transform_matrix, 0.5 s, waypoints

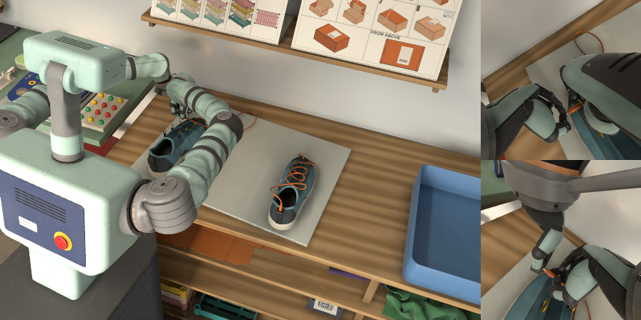R 651 51 80, -9 14 -99, 99 -3 -9, 6, tips 15 26 90, 15 53 92, 5 37 62. L 648 82 67, -49 -33 -81, -86 1 51, 0, tips 15 -33 90, 17 -44 92, 5 -38 53. Base. Camera -445 -619 1123, 66 28 -70, 43 -90 5
right matrix: 0.045 0.995 -0.089 0.651 0.989 -0.032 0.142 0.051 0.139 -0.095 -0.986 0.080; gripper: 0.006; thumb: 0.015 0.026 0.090; index: 0.015 0.053 0.092; middle: 0.005 0.037 0.062
left matrix: 0.164 -0.859 -0.486 0.648 -0.942 0.009 -0.335 0.082 0.292 0.512 -0.808 0.067; gripper: 0.000; thumb: 0.015 -0.033 0.090; index: 0.017 -0.044 0.092; middle: 0.005 -0.038 0.053
base: 0.000 0.000 0.000

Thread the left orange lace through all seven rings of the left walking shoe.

right matrix: 0.053 0.994 -0.092 0.650 0.989 -0.040 0.139 0.059 0.135 -0.099 -0.986 0.067; gripper: 0.005; index: 0.016 0.053 0.092
left matrix: 0.164 -0.859 -0.486 0.648 -0.942 0.009 -0.334 0.082 0.292 0.512 -0.808 0.067; thumb: 0.017 -0.041 0.086; index: 0.017 -0.037 0.087
